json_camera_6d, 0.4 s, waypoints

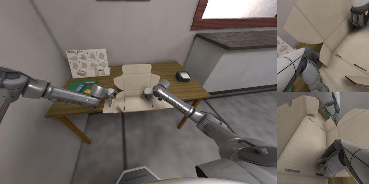R 85 55 840, 8 52 85, -96 -20 21, 0, tips 17 40 133, 23 55 133, 6 54 134, -11 55 130. L -209 67 789, 0 71 71, -24 68 -69, 104, tips 9 10 133, 24 -113 135, 6 -113 135, -11 -113 131. Base. Head -11 44. Camera 1445, 0 -72 -70
{"right": {"position": [0.085, 0.055, 0.840], "rotation": [-0.282, 0.833, -0.477, -0.956, -0.203, 0.211], "gripper": 0.000, "thumb": [0.017, 0.040, 0.133], "index": [0.023, 0.055, 0.133], "middle": [0.006, 0.054, 0.134], "ring": [-0.011, 0.055, 0.130]}, "left": {"position": [-0.209, 0.067, 0.789], "rotation": [0.972, 0.167, -0.165, -0.235, 0.685, -0.690], "gripper": 0.104, "thumb": [0.009, 0.010, 0.133], "index": [0.024, -0.113, 0.135], "middle": [0.006, -0.113, 0.135], "ring": [-0.011, -0.113, 0.131]}, "base": [0.000, 0.000, 0.000], "head": [-0.187, 0.773]}

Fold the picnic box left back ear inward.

{"right": {"position": [0.090, 0.067, 0.851], "rotation": [-0.278, 0.832, -0.480, -0.956, -0.192, 0.221], "gripper": 0.000, "thumb": [0.019, 0.057, 0.127], "index": [0.023, 0.048, 0.130], "middle": [0.006, 0.053, 0.133], "ring": [-0.011, 0.055, 0.130]}, "left": {"position": [-0.185, 0.089, 0.768], "rotation": [0.877, 0.337, -0.343, -0.481, 0.614, -0.626], "gripper": 0.104, "thumb": [0.009, 0.010, 0.133], "index": [0.025, -0.113, 0.134], "middle": [0.006, -0.113, 0.135], "ring": [-0.011, -0.113, 0.131]}, "base": [0.000, 0.000, 0.000], "head": [-0.187, 0.773]}
